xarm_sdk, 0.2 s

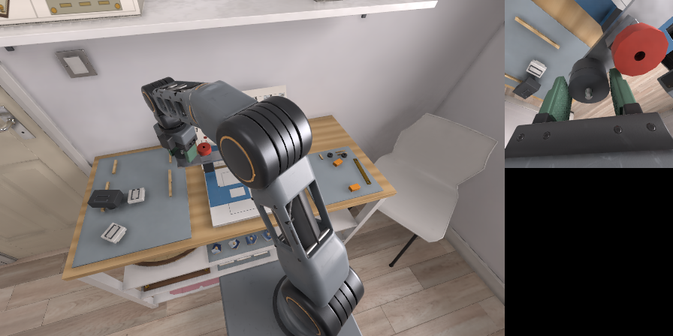R 503 232 275, 0 0 -100, -64 -77 0, 52. Base. Head -15 50. Camera 14 147 738, 62 -17 -77, -26 -97 0
arm.set_servo_cartesian([502.9, 232.4, 274.8, -179.9, 0.1, -40.0])
arm.set_gripper_position(471)
base.move(0.0, 0.0, 0.0)
head.move(-14.9, 49.9)

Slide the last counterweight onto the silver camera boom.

arm.set_servo_cartesian([502.9, 232.4, 274.1, -180.0, 0.0, -40.0])
arm.set_gripper_position(550)
